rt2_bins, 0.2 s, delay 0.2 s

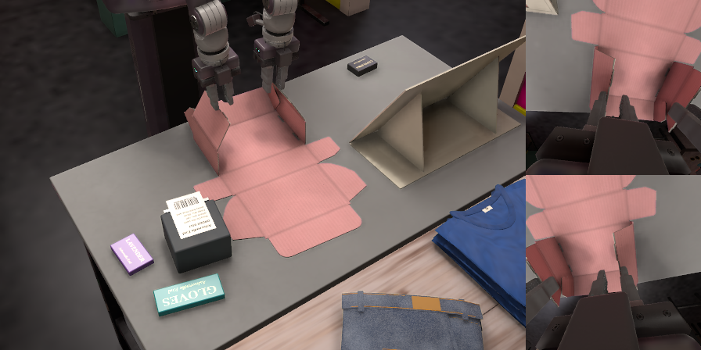R 428 -62 160, 0 7 -100, 1 -100 -7, 26. L 426 76 158, -1 -7 -100, 2 -100 7, 26. Base. Camera 1474 -463 1029, -64 31 -71, 45 90 -1

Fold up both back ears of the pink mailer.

0 153 110 125 128 126 128 151 152 146 125 127 126 128 155 128 128 128
